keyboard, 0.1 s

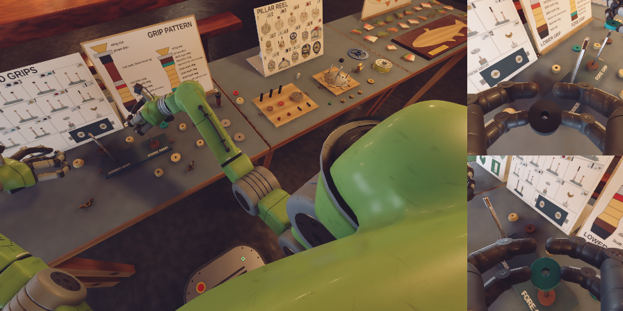R -331 488 457, -86 50 14, 16 -1 99, 8, tips 18 -16 128, 18 8 127, -18 24 130, -18 -23 130. L -527 500 316, 27 51 82, 95 0 -32, 14, tips 18 15 128, 18 -15 127, -18 -24 130, -18 24 131. Base. Camera 1458, 0 85 53, 100 0 0

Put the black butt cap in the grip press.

R> x1 L> d14 r17 w6
